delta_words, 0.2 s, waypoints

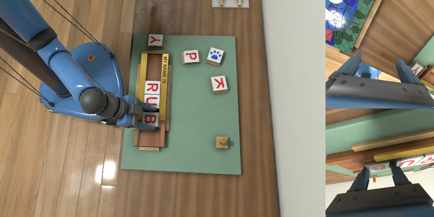R -81 835 234, 69 72 -4, 5 0 100, 58. L -68 760 776, 11 99 -4, 30 -7 -95, 94. Base. Camera 1733, -4 95 31, 100 5 0

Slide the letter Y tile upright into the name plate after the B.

R up 14 away 1 tipaway 0 L right 0 B500500500
